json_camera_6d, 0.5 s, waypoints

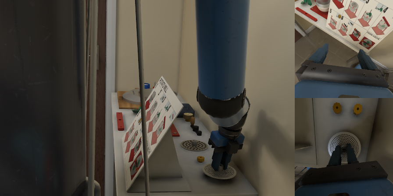R 231 215 1152, -12 87 47, 94 -6 35, 22. L -246 20 1115, 63 54 56, 52 23 -82, 94. Base. Camera 537, 4 -97 -26
{"right": {"position": [0.231, 0.215, 1.152], "rotation": [-0.331, -0.485, 0.810, 0.935, -0.056, 0.349], "gripper": 0.022}, "left": {"position": [-0.246, 0.020, 1.115], "rotation": [0.576, -0.806, 0.138, 0.524, 0.234, -0.819], "gripper": 0.094}, "base": [0.000, 0.000, 0.000]}

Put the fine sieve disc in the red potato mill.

{"right": {"position": [0.163, 0.131, 1.011], "rotation": [-0.519, -0.466, 0.716, 0.837, -0.109, 0.536], "gripper": 0.000}, "left": {"position": [-0.246, 0.020, 1.114], "rotation": [0.576, -0.806, 0.138, 0.524, 0.234, -0.819], "gripper": 0.094}, "base": [0.000, 0.000, 0.000]}
